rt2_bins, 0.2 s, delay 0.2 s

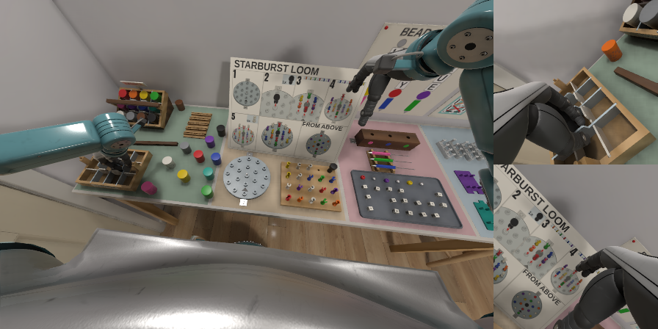R 495 -222 261, 0 0 -100, 100 0 0, 96, tips 15 -12 123, 21 106 124, 4 106 125. L 369 457 42, -3 3 -100, 2 -100 -3, 12, tips 15 -34 124, 21 -60 126, 4 -61 125. Base. Camera 139 8 533, 49 6 -87, 11 -99 0

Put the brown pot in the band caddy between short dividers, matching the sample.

0 128 128 128 128 128 128 0 128 128 128 128 128 128 128 128 128 128 128 143 128 128 128 222 128 128 128 128 128 128 128 128 128 128 128 128
